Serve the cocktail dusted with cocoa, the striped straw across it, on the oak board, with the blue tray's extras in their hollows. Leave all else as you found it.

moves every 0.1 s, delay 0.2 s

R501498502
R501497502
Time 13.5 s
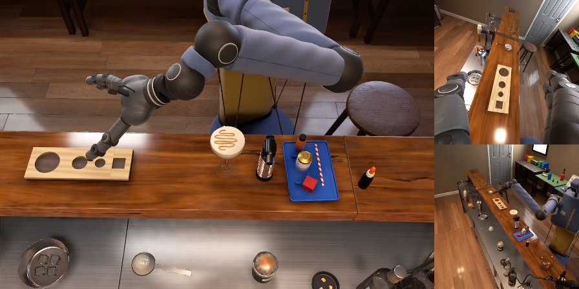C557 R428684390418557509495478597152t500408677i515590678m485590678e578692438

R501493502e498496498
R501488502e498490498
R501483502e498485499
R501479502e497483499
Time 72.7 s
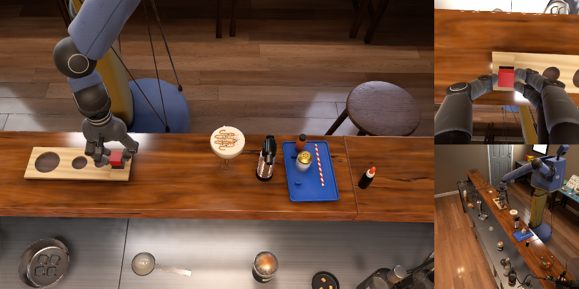C557 R425743399500600500400500504030t500473677i515525678m485526678e481599479

R498503500501502497500
R497503500
R497503500501501498500
R498502501501501498500
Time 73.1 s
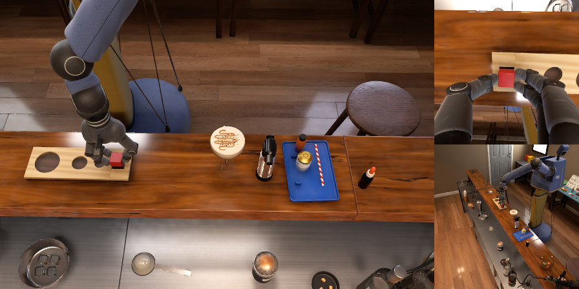C557 R425744399503600501400503505030t500473677i515525678m485526678e479599477

R498502501
R498502501
R498502501
R498501501
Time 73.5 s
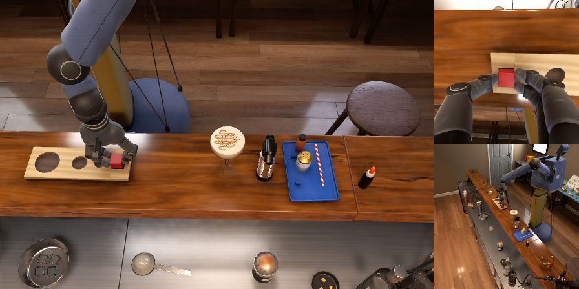C557 R425746399504600502400504506030t500473677i515525678m485526678e477600475

R499502501
R499502501
R498498501
hold
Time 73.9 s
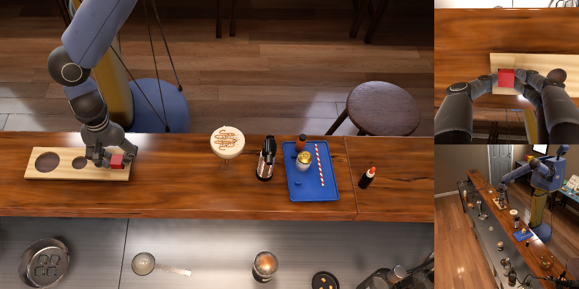C557 R425747399504600502400504506030t500473677i515525678m485525678e477601475

R499498501
hold
hold
hold
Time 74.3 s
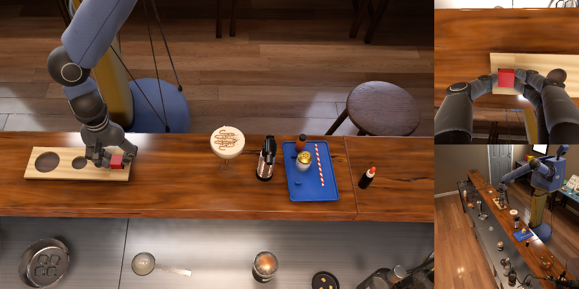C557 R425747399504600502400504506030t500473677i515525678m485525678e477601475

R498494501501500500500
R498490501
R499489501
R499490502
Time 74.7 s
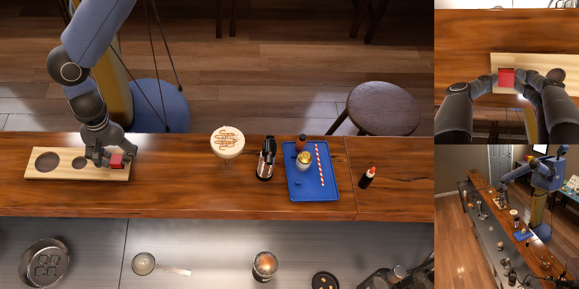C557 R425746399504600503400504506030t500473677i515525678m485525678e476601475

R499493501
hold
R498499501
hold
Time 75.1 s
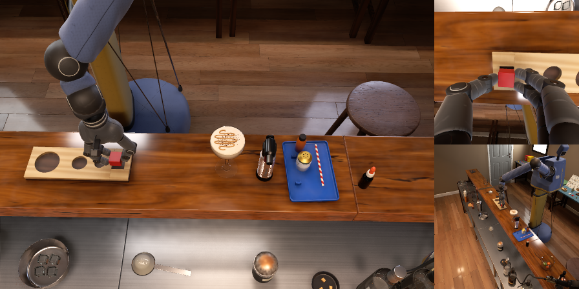C557 R425743399504600503400504506030t500473677i515525678m485525678e477599476

hold
hold
hold
R498498502
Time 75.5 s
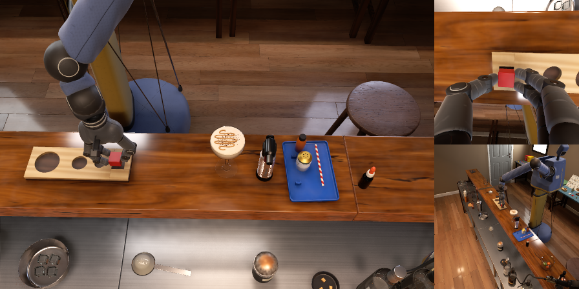C557 R425743399504600503400504506030t500473677i515525678m485525678e477599476

hold
hold
hold
hold
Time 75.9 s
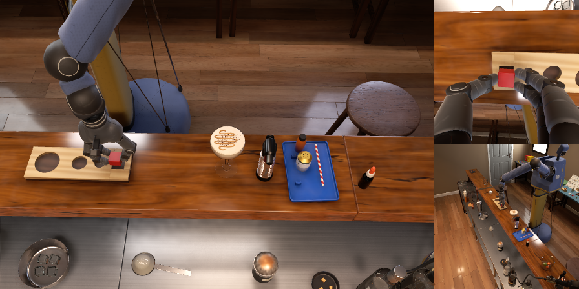C557 R425743399504600503400504506030t500473677i515525678m485525678e477599476

hold
hold
R499500501
R499502500500500499500
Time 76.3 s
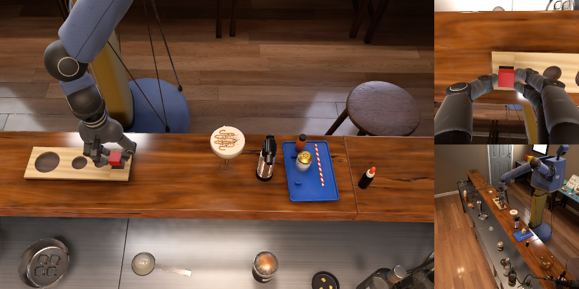C557 R425743399504600503400504506030t500473677i515525678m485525678e477599476

R498503500
R498503500501500499500
R499503500501499499500
R499503501
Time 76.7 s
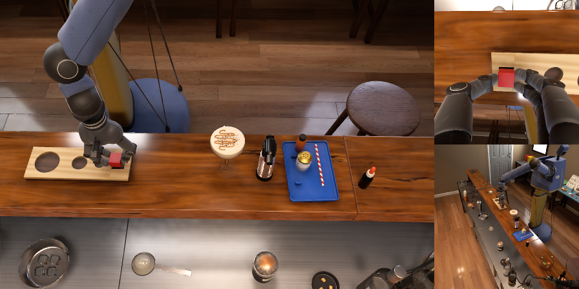C557 R425744399505600503400505506030t500473677i515525678m485525678e476600475

R499502501
R498501501
R498501501
R498502501
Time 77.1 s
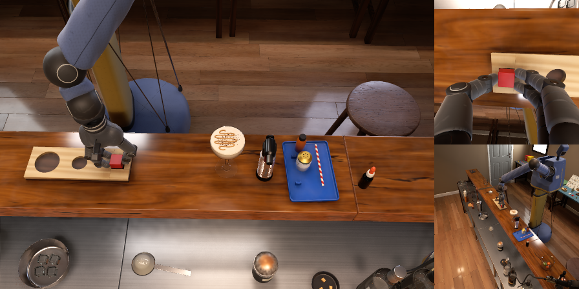C557 R425746398506600504400506506030t500473677i515525678m485525678e475601474

R498503501
R499503501
R499498501t500506497i500497499m500497499
hold
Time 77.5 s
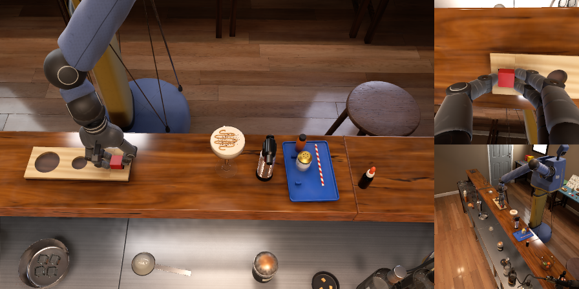C557 R425747398506600504400505506030t500472677i515525678m485525678e475602473

hold
hold
hold
hold
